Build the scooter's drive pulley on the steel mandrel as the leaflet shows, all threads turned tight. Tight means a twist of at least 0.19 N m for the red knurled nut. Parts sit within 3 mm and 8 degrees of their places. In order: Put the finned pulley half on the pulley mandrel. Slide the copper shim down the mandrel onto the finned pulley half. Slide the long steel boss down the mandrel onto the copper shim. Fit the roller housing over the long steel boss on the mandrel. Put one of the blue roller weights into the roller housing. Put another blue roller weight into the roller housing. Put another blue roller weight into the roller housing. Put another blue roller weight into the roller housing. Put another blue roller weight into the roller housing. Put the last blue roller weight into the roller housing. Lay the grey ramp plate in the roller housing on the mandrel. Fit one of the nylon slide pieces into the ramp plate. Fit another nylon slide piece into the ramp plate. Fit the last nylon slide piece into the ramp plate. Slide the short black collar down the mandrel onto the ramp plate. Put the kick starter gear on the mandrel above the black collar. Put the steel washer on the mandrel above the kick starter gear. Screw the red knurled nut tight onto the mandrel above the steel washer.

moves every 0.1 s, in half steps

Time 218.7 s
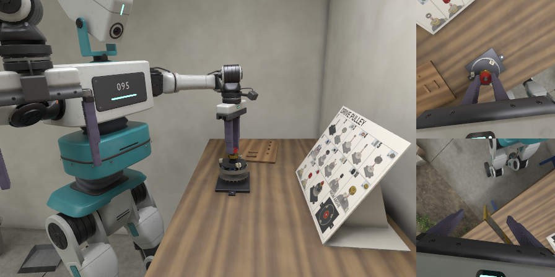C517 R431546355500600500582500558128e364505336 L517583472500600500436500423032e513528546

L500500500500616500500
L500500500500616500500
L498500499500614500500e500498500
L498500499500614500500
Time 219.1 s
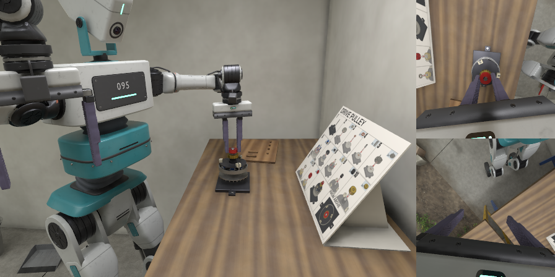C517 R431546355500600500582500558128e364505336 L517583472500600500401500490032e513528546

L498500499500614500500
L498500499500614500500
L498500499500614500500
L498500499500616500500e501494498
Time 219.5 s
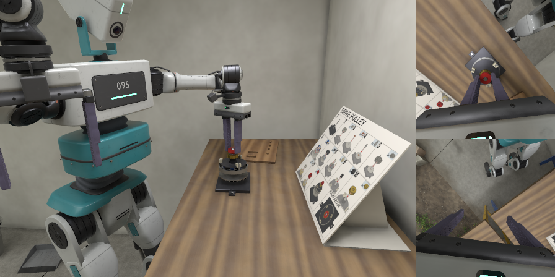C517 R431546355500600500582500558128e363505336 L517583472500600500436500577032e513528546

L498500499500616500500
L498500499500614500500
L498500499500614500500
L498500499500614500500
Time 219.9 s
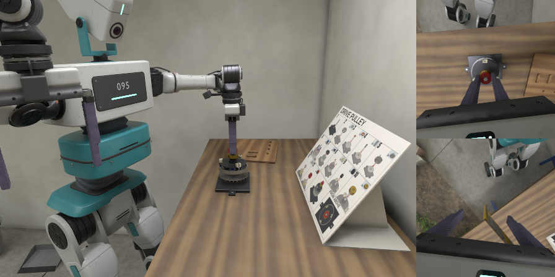C517 R431546355500600500582500558128e364505336 L517583472500600500518500598032e513528546

L498500499500614500500
L498500499500610500500
L498500499500590500500e500496500
L497500501499566502510
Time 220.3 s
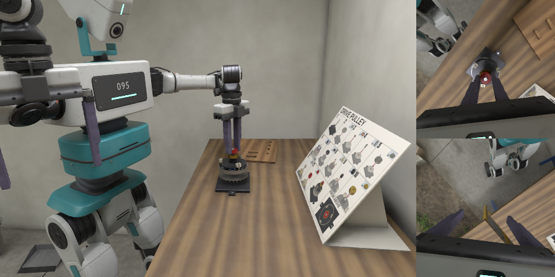C517 R431546355500600500581500558128e364505336 L517583472500600500580500561032e513528546

L497500501499536502500
hold
hold
L500500500500496500500
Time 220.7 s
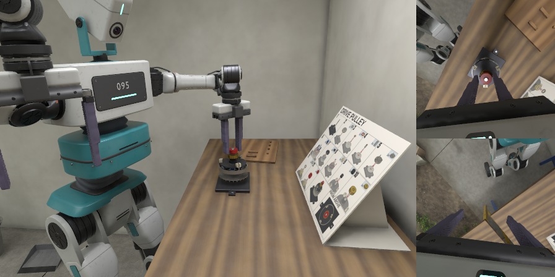C517 R431546355500600500581500558128e363505336 L517583472500600500585500552042e512528546

L502500501500476500500
L500500500500450500500
L500500500500420500500
L500500500500396500500
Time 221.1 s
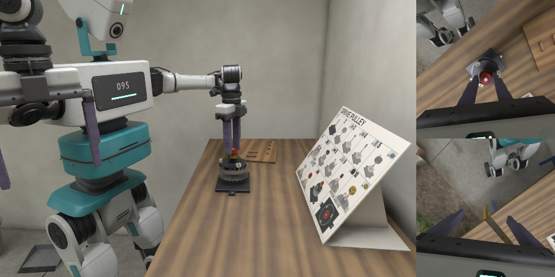C517 R431546355500600500582500558128e363505336 L517583472500600500552500585042e512528546

L500500500500388500500e500496500
L501500498500386500500
L500500500500386500500
L500502500500386500500
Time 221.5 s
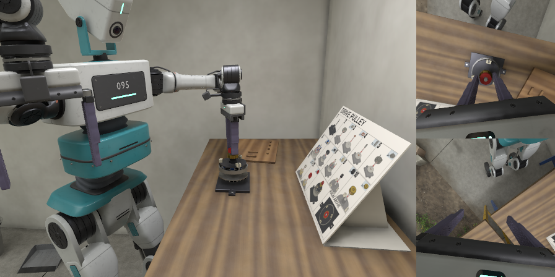C517 R431546355500600500582500558128e363505336 L517583472500600500469500595042e513528546

L500500500500386500500
L500500500500386500500e500494504
L500500500500386500500
L500500500500386500500
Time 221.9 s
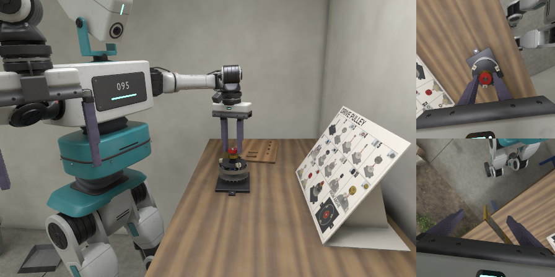C517 R431546355500600500582500558128e363505336 L517583472500600500407500537042e513528546

L500500500500386500500
L500500500500386500500
L500500500498386499500
L500500500498386499500
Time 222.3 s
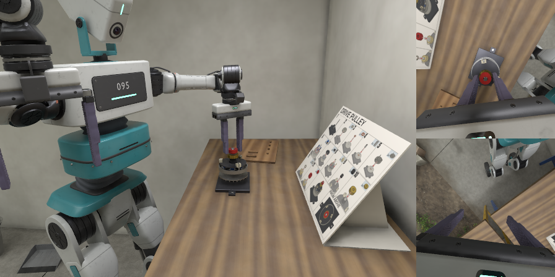C517 R431546355500600500582500558128e364505336 L517583472500600500412500452042e512528546

L500500500500386500500e500496500
L500500500500386500500
L500500500500386500500
L500500500500386500500
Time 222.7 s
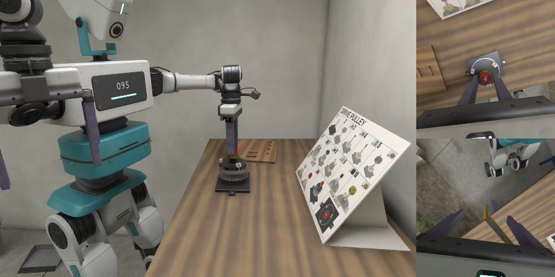C517 R431546355500600500582500558128e363505336 L517583472500600500480500402042e512528546

L500500500500386500500
L500500500500386500500e501494498
L500500500500384500500
L500500500500388500500
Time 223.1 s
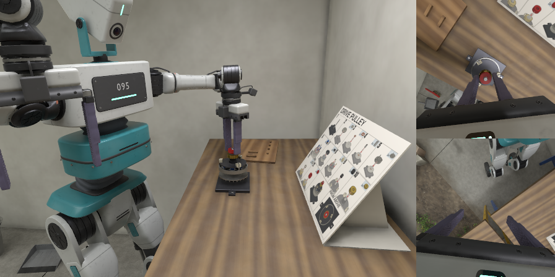C517 R431546355500600500582500558128e364506336 L517583472500600500562500422042e512528546

L500500500500410500500
L500500500500436500480
L500500500500466500500
hold
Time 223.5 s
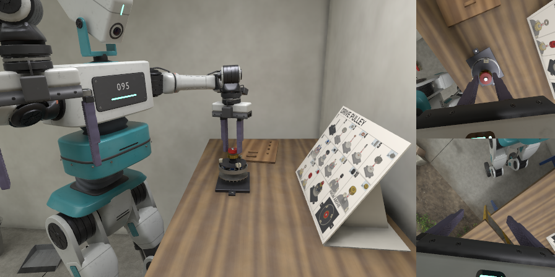C517 R431546355500600500582500558128e364505336 L517583472500600500588500453042e512528546

hold
hold
hold
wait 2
L500500500502522501500
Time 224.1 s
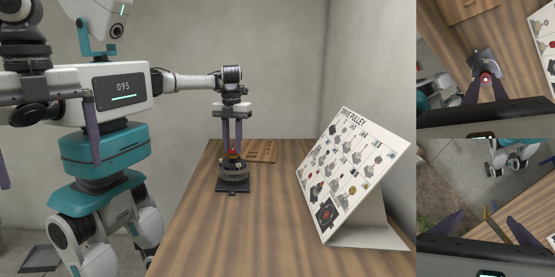C517 R431546355500600500582500558128e364505336 L517583472501600500588499453032e512528546

L500500500502546501500
L500500500500572500500
L500500500499592502500
L500500500500600500500
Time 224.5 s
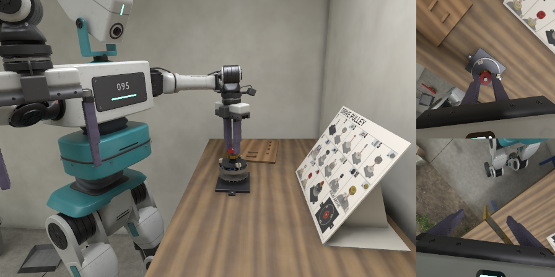C517 R431546355500600500582500558128e364505336 L517583472500600500553500415032e512528546

L500500500500602500500e500494500
L500500500502602501500
L500500500500602500500
L500500500500602500500
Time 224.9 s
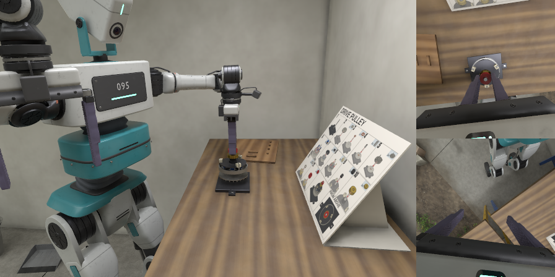C517 R431546355500600500582500558128e364505336 L517583472500600500478500402032e512528546

L500500500500604500500
L500500500500604500500
L498500499500602500500
L498500499500602500500e500496500
